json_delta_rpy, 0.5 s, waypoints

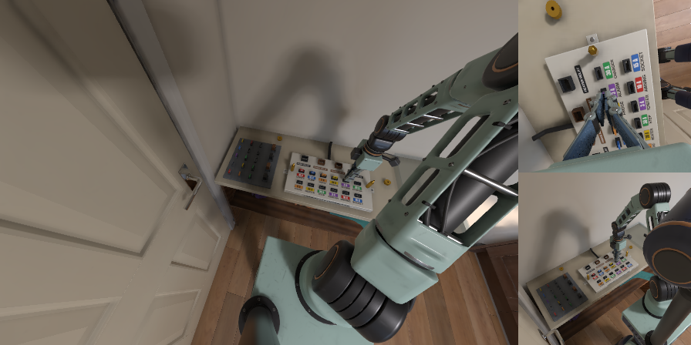R 469 -109 61, 0 0 -100, -100 -3 0, 3. Base. Camera -13 155 702, 52 15 -84, 28 -96 0

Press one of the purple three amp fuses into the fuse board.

{"arm": {"position": {"x": -1.9, "y": -0.6, "z": -16.0}, "rotation": {"roll": 0.0, "pitch": 0.0, "yaw": -0.5}, "grip": 0.00}, "base": {"forward": -0.1, "left": -0.1, "turn_left": 0.0}}
